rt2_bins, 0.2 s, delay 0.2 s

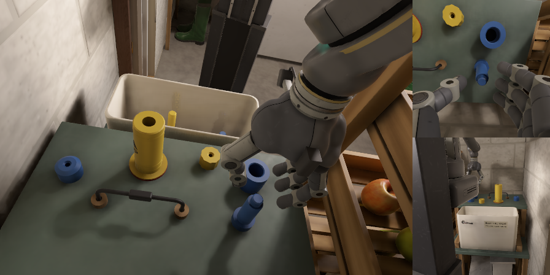R 722 217 1038, -1 1 -100, -29 96 1, 48, tips 0 -37 176, 30 34 178, 0 34 178, -30 34 178. Camera 980 145 1392, -64 -9 -76, -34 92 17

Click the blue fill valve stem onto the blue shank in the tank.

0 132 130 118 128 128 128 175 128 128 128 128 128 128 128 128 128 128 128 128
